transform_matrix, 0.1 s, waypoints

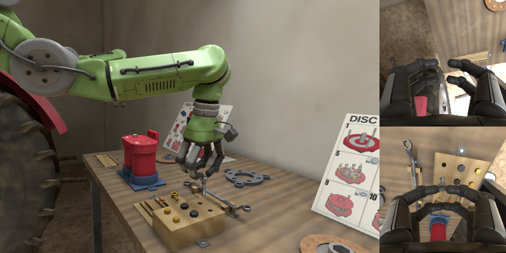R 500 -309 918, 0 12 -99, -98 -18 -2, 11, tips 19 -14 132, 18 13 131, -18 5 130, -18 -6 130. L 529 457 1033, 0 0 -100, -24 -97 0, 15, tips 19 15 131, 18 -16 131, -18 -15 131, -18 16 131. Base. Camera 195 -734 1109, 54 83 -14, 84 -54 2
right matrix: 0.181 -0.983 -0.005 0.500 -0.976 -0.180 0.122 -0.309 -0.121 -0.017 -0.993 0.918; gripper: 0.011; thumb: 0.019 -0.014 0.132; index: 0.018 0.013 0.131; middle: -0.018 0.005 0.130; ring: -0.018 -0.006 0.130
left matrix: 0.972 -0.237 -0.005 0.529 -0.237 -0.972 -0.002 0.457 -0.004 0.003 -1.000 1.033; gripper: 0.015; thumb: 0.019 0.015 0.131; index: 0.018 -0.016 0.131; middle: -0.018 -0.015 0.131; ring: -0.018 0.016 0.131
base: 0.000 0.000 0.000

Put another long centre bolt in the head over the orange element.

right matrix: 0.483 -0.875 -0.031 0.493 -0.871 -0.483 0.091 -0.262 -0.095 -0.017 -0.995 0.941; gripper: 0.000; thumb: 0.019 -0.007 0.128; index: 0.018 0.003 0.126; middle: -0.018 -0.002 0.126; ring: -0.018 0.002 0.126
left matrix: 0.972 -0.236 -0.004 0.529 -0.237 -0.972 -0.003 0.458 -0.004 0.004 -1.000 1.032; thumb: 0.019 0.016 0.131; ring: -0.018 0.015 0.131
